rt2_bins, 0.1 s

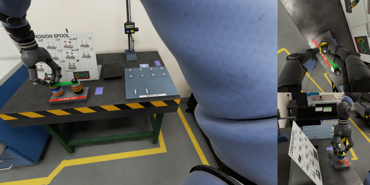R 778 198 127, 0 0 -100, 69 -72 -1, 24, tips 0 -24 176, 15 23 178, -15 22 178. Base. Camera 132 -32 531, 67 -27 -69, -38 -93 0

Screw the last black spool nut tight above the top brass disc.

0 128 128 128 128 128 131 227 128 129 128 128 129 128 128 126 128 128 128 128
